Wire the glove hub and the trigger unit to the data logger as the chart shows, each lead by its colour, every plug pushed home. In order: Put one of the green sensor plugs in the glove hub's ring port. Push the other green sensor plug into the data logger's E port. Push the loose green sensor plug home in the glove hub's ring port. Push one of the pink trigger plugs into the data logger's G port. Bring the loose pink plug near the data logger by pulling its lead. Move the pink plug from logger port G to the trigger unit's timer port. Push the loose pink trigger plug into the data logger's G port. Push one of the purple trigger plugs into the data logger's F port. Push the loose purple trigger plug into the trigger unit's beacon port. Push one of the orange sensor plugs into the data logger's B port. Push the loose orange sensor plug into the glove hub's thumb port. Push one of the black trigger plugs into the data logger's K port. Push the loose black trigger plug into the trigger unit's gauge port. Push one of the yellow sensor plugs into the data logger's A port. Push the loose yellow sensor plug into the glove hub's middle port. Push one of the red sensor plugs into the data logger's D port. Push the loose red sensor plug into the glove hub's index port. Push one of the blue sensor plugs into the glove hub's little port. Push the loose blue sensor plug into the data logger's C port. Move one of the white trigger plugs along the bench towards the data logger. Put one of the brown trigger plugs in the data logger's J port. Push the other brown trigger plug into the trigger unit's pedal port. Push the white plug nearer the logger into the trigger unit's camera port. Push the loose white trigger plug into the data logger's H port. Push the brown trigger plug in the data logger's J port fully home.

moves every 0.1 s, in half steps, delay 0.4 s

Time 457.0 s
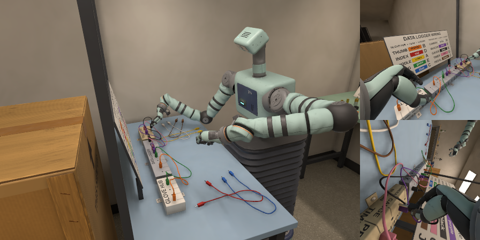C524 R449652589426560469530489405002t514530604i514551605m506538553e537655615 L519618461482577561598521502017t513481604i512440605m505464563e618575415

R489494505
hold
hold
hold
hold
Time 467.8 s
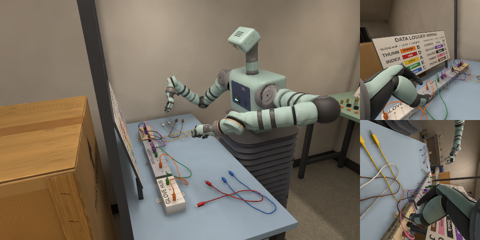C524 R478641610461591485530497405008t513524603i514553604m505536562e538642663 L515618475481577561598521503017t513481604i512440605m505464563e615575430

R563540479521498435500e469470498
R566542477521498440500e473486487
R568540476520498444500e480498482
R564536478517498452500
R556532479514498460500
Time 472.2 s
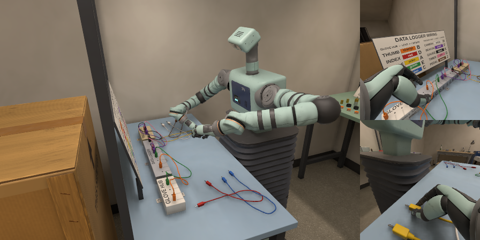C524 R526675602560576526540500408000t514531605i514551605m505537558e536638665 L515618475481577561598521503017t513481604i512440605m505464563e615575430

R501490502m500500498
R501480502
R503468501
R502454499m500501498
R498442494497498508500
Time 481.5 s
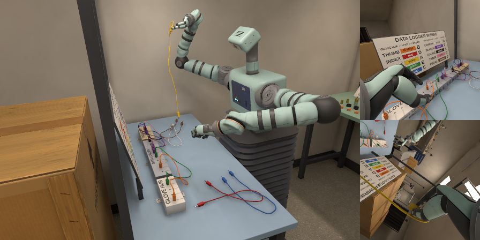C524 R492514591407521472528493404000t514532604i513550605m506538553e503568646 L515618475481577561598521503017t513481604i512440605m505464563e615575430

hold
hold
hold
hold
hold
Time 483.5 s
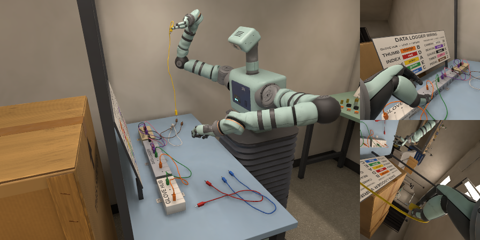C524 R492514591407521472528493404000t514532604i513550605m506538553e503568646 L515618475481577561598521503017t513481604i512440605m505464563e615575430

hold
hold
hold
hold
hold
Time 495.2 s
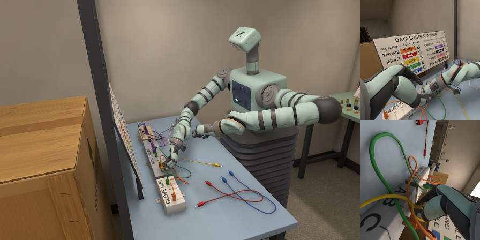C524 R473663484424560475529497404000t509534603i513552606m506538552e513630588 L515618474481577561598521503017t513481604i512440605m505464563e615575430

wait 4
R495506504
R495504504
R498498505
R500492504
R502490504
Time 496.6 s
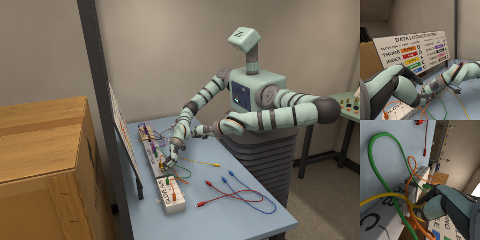C524 R473662484424561475529497404000t512534603i514552606m506538552e512630588 L515618474481577561598521503017t513481604i512440605m505464563e615575430

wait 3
Rt504525487i505471485m500500501
Rt502511495i502484493m500500503
Rt501494500i500500499m500499507
Rt500487501i499506500m500499508
Rt500487501i500507500
Rt500487501i500506500m500500504
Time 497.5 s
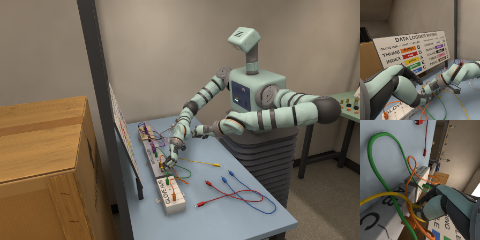C524 R473662484424561475529497404000t512534604i514552606m506538553e512630588 L515618474481577561598521503017t513481604i512440605m505464563e615575430

R502496504t500490500i500503500
Ri499500500
Rt500492500i500499500
Rt500492501i500499500
hold
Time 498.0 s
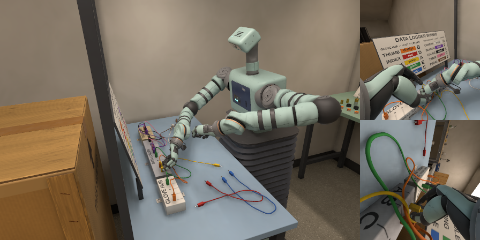C524 R473661484424560475529497404012t513523604i513558605m506537562e512629588 L515618475481577561598521503017t513481604i512440605m505464563e615575430

R500496506
R505490507
R513482510t500492502
R525470513
R537458517t500496501
R553448517t500499500
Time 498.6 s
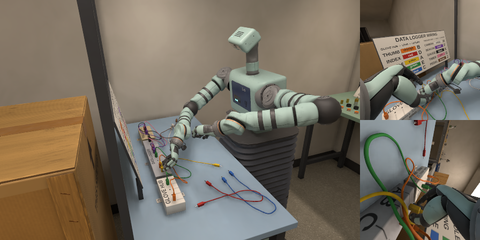C524 R473661484424560475529497404014t513521604i513558605m506537562e512630589 L515618474481577561598521503017t513481604i512440605m505464563e615575430

R567442520t500504500
R575440523t500506499
R577442524t500506499
R567452520
R547466515
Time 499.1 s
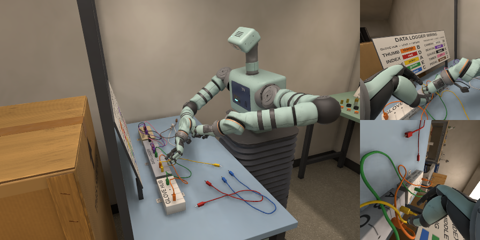C524 R484651487424560475529497404021t513514605i513558605m506537562e512632593 L515618475481577561598521503017t513481604i512440605m505464563e615575430

R528480510
hold
hold
hold
B500503500
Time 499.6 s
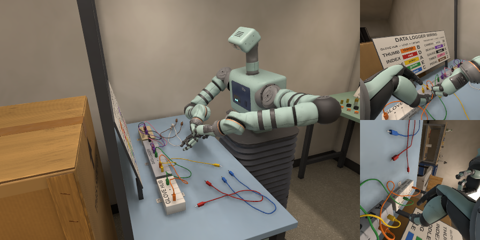C524 R500639492424560475529497404015t513520604i513558605m506537562e514635593 L515618474481577561598521503017t513481604i512440605m505464563e615575430

B500511500
R504496498 B500523500
B501535499
B501545499
B501554500
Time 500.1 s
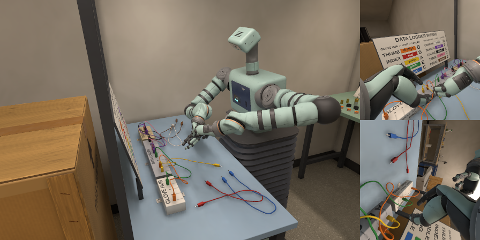C524 R501639492424560475529497404014t513520604i513558605m506537562e515635591 L515618474481577561598521503017t513481604i512440605m505464563e616575428

B501559500
B501562499
B501562499
B501560499
B501556500
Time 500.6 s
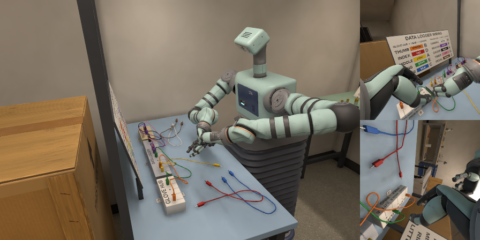C524 R507638469424560475529497404014t513520604i513558605m506537562e522635566 L521618451481577561598521503017t513481604i512440605m505464563e622575403

B501549500
B501539500
R499496509 B500528500
B500517499
hold
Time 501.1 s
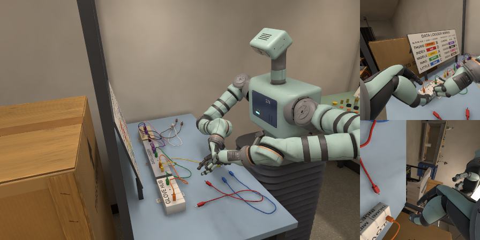C524 R516639437424560476529498404014t513520604i513558605m506537562e530635536 L530618419481577561598521503017t513481604i512440605m505464563e631575372

hold
hold
hold
hold
hold
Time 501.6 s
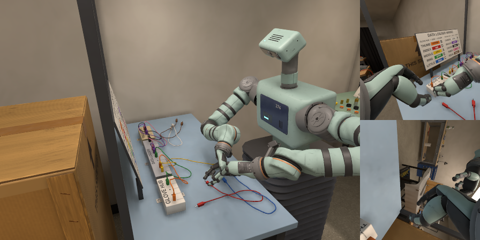C524 R519638427424560476528497404014t513520604i513558605m506537562e533635528 L533618409482577561598521503017t513481604i512440605m505464563e633575364

hold
hold
R503496518501502493500e490490506
R505498533504506483500e481482517
R504500557509514468500e484492528
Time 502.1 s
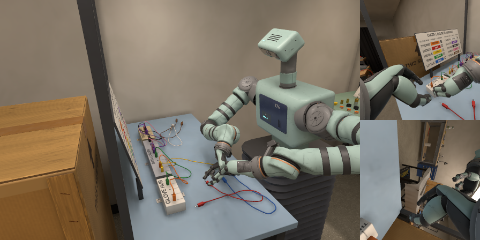C524 R519639427424560476529498404014t513520604i513558605m506537562e533635528 L533618409482577561598521503017t513481604i512440605m505464563e633575364

R507500581510518457500e492506538
R507502596510522446500
R506504604509524438500
R507510601508524436500
R505516595506526435500
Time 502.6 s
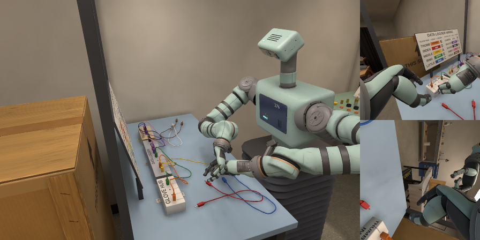C524 R520639437435574484521497402014t513520604i513558605m506537562e530634535 L533618409482577561598521503017t513481604i512440605m505464563e633575364

R504518589501526435500
R505520585499524435500
R504524583495524435500
R503526585491526437500e541528585
R503528587491524441500e554530584
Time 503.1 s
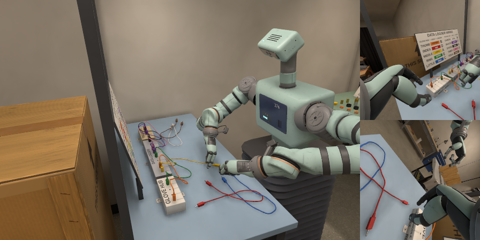C524 R523644464485599498497497400014t513520604i513558605m506537562e530637554 L533618409482577561598521503017t513481604i512440605m505464563e633575364

R505532586489522446500e561528581
R506538588487520451500e571526577
R508540588486518456500e575522571
R507538579487516462500e569514558
R507534569489512468500e560510545
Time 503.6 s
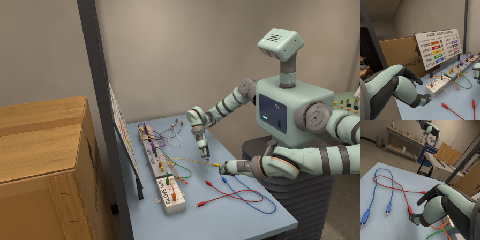C524 R526651487540591488473499404014t513520604i513558605m506537562e542644578 L533618410482577561598521503017t513481604i512440605m505464563e633575364

R506524552493508477500
R504514531495506487500
R503506514497504493500
hold
R501498502
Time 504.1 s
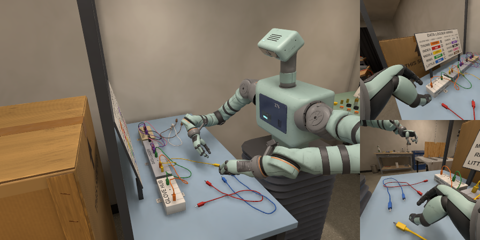C524 R529660507567568469458500409014t513520604i513558605m506537562e560648593 L533618410482577561598521503017t513481604i512440605m505464563e633575364

hold
hold
hold
hold
hold
hold
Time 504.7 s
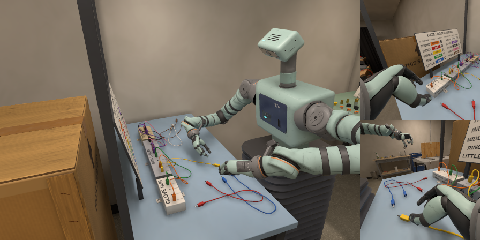C524 R529662510569564467456500410014t513520604i513558605m506537562e561648594 L533618410482577561598521503017t513481604i512440605m505464563e633575364

R502498499
hold
R502498499
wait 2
R508504499
R517512493500498500500
R528522489
R533532486
R531534487
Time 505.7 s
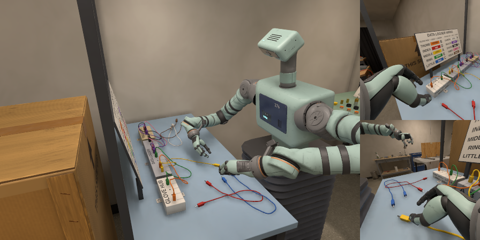C524 R529663509569564467456500410014t513520604i513558605m506537562e562648593 L533618410482577561598521503017t513481604i512440605m505464563e633575364

R528532489
R517526493
R506520500e513512488
R503514501
R503508501
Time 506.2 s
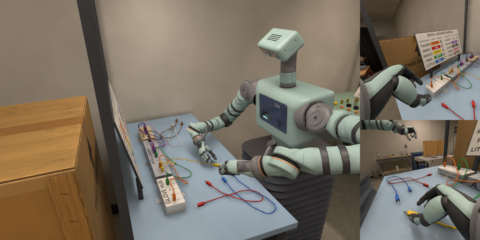C524 R537671505569564467457500410014t513520604i513558605m506537562e568653591 L533618410482577561598521503017t513481604i512440605m505464563e633575364

R501502502
hold
hold
Rt500502500i500497500
Rt500504500i500495500
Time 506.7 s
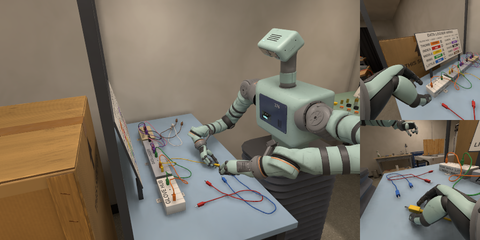C524 R538675505569564467457500410014t513520604i513558605m506537562e570655589 L533618410482577561598521503017t513481604i512440605m505464563e633575364

Ri500495500
Rt499504500i500494500
Rt499504500i500494500
Ri500494500
Rt500504500i501494500
Rt500504500i501494500
Rt500503499i501495498
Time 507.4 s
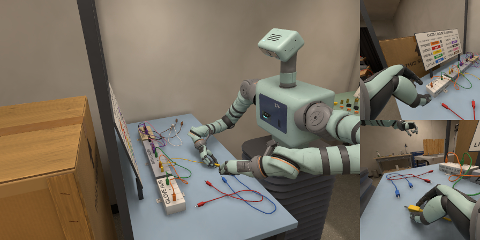C524 R538675505569564467457500410006t513525604i513551606m506537562e570655589 L533618410482577561598521503017t513481604i512440605m505464563e633575364

Rt500510496i502489495m500500498
Rt500512496i502488495m500500497
R503490501t500510497i501492497
R503480501m500500497
R501468502m500500497
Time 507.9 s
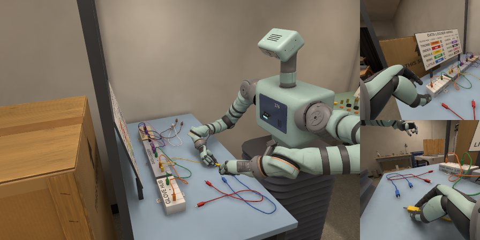C524 R538675505569564467457500410003t513526605i514547606m506537562e570655589 L533618410482577561598521503017t513481604i512440605m505464563e633575364

R499456498
R491448489503498507500t502510497i502490496m500500497
R482448477506494515500t502512496i502488495
R469448456511490528500t502510497i502490496m500500497e427482465
R458448440516488539500t501509497i501492497e410478444
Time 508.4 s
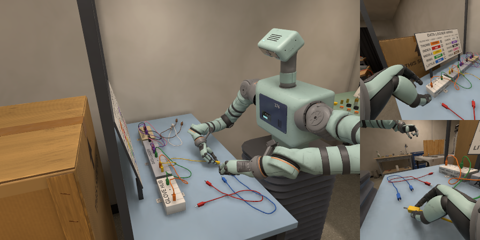C524 R538669505569564467457500410002t513527604i513547605m506537557e568653591 L533618410482577561598521503017t513481604i512440605m505464563e633575364

R452448431516486545500t501510497i502491496m500500498e404468436
R451452429515486548500t501512497i502489496m500501498e410464429
R453462433514486550500t501513496i502486495e426466425
R456472436513484553500t501515495i502485494e443472424
R457482438512484556500t502517494i503482492e461480425
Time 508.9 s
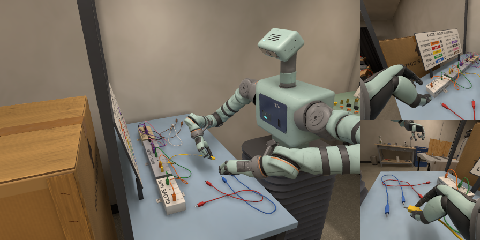C524 R527656492550585483467500406002t513527604i514547605m506537554e546646581 L533618410482577561598521503017t513481604i512440605m505464563e633575364

R458492440510484556500t502519493i504481491
R460494439510484556500
R460496441508484555500
R459498443504484557500
R457500444504484557500
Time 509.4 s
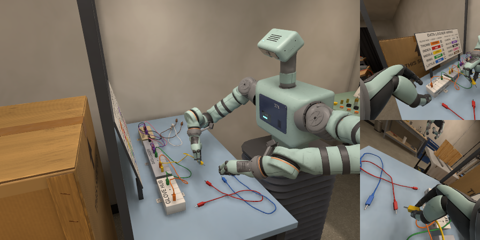C524 R512650474503600499481500402002t513528604i514547605m506538552e532639561 L533618409482577561598521503017t513481604i512440605m505464563e633575364

R455500447502486551500
R451504455499488546500
R445510466499490535500
R443516478499492524500
R449518486500496515500
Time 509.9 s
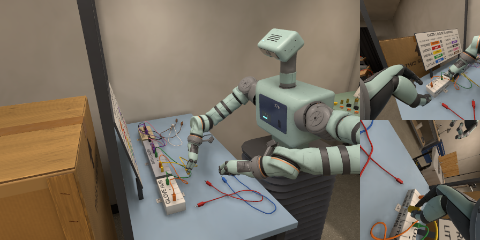C524 R498650457454589502496500400002t513528604i514546605m506538552e530637546 L533618409482577561598521503017t513481604i512440605m505464563e633575364

R462518492499498509500
R477516497
R489510500
Rt501514495i502488495
Rt501508497i501493497
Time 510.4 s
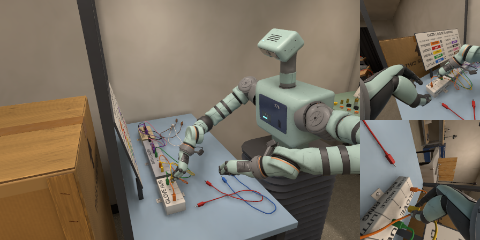C524 R484654450436577499502500400002t513528604i514546605m506538552e529635542 L533618409482577561598521503017t513481604i512440605m505464563e633575364

hold
Ri501491497
hold
hold
hold
